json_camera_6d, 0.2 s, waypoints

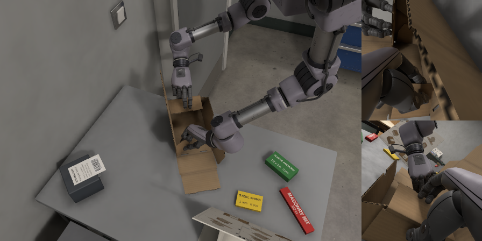R 26 -75 1246, 6 87 49, 2 49 -87, 57, tips 15 12 125, 24 84 125, 5 83 123, -11 40 63, -27 38 57. L 19 96 1186, -62 59 52, 33 80 -50, 0, tips 11 -38 124, 21 -53 126, 5 -49 124, -12 -44 55, -28 -41 51. Base. Camera 1012, -5 -62 -78
{"right": {"position": [0.026, -0.075, 1.246], "rotation": [0.998, -0.064, -0.011, 0.022, 0.488, -0.873], "gripper": 0.057, "thumb": [0.015, 0.012, 0.125], "index": [0.024, 0.084, 0.125], "middle": [0.005, 0.083, 0.123], "ring": [-0.011, 0.040, 0.063], "little": [-0.027, 0.038, 0.057]}, "left": {"position": [0.019, 0.096, 1.186], "rotation": [0.711, 0.140, 0.689, 0.331, 0.798, -0.504], "gripper": 0.000, "thumb": [0.011, -0.038, 0.124], "index": [0.021, -0.053, 0.126], "middle": [0.005, -0.049, 0.124], "ring": [-0.012, -0.044, 0.055], "little": [-0.028, -0.041, 0.051]}, "base": [0.000, 0.000, 0.000]}

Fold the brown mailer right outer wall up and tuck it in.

{"right": {"position": [0.030, -0.065, 1.258], "rotation": [0.999, -0.050, -0.021, 0.006, 0.496, -0.868], "gripper": 0.042, "thumb": [0.016, 0.015, 0.124], "index": [0.024, 0.080, 0.126], "middle": [0.005, 0.079, 0.125], "ring": [-0.011, 0.040, 0.064], "little": [-0.027, 0.038, 0.058]}, "left": {"position": [0.024, 0.104, 1.199], "rotation": [0.723, 0.137, 0.677, 0.316, 0.806, -0.501], "gripper": 0.000, "thumb": [0.021, -0.076, 0.104], "index": [0.019, -0.033, 0.116], "middle": [0.005, -0.034, 0.114], "ring": [-0.012, -0.043, 0.056], "little": [-0.027, -0.040, 0.051]}, "base": [0.000, 0.000, 0.000]}
